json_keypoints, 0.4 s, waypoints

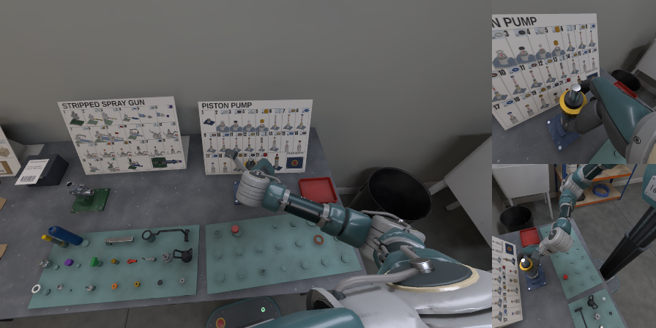R 512 -145 148, 44 24 -87, 47 -88 0, 52, tips 15 13 125, 24 80 125, 7 80 126, -10 40 66, -21 39 59. Base. Head -15 55. Camera 122 -23 783, 55 -15 -82, -26 -97 0
{"arm": {"points": [459.3, -172.9, 252.3, 494.8, -113.0, 148.2, 528.3, -176.3, 147.9], "thumb": [14.8, 13.3, 124.8], "index": [23.6, 80.2, 125.2], "middle": [6.7, 79.8, 125.5], "ring": [-10.1, 40.1, 65.9], "little": [-21.1, 39.5, 59.2]}, "base": [0.0, 0.0, 0.000], "head": [-0.261, 0.959]}

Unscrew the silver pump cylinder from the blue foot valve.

{"arm": {"points": [452.0, -145.9, 251.7, 507.7, -105.3, 147.1, 514.0, -177.0, 147.3], "thumb": [15.0, 13.4, 124.8], "index": [24.2, 80.8, 125.6], "middle": [6.7, 80.1, 125.5], "ring": [-10.2, 40.1, 65.7], "little": [-21.5, 39.5, 58.5]}, "base": [-0.1, 0.1, 0.000], "head": [-0.260, 0.959]}
